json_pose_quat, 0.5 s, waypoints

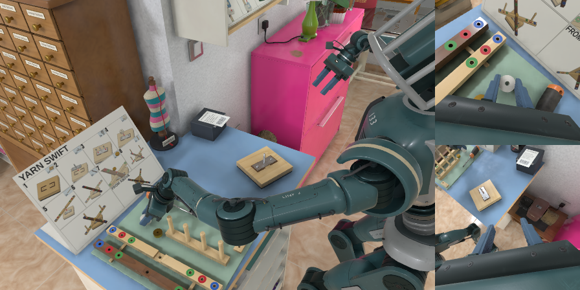R 401 -247 238, 38 52 -77, 81 -59 0, 55. L 615 484 42, 46 37 -81, 62 -79 0, 31. Base. Camera -50 834 909, 52 -57 -64, -77 -64 -6
{"right": {"position": [0.401, -0.247, 0.238], "rotation": [0.155, -0.838, -0.425, -0.304], "gripper": 0.055}, "left": {"position": [0.615, 0.484, 0.042], "rotation": [0.104, -0.899, -0.309, -0.293], "gripper": 0.031}, "base": [0.000, 0.000, 0.000]}

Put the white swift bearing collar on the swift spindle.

{"left": {"position": [0.564, 0.338, 0.118], "rotation": [0.057, -0.934, -0.177, -0.304], "gripper": 0.001}}
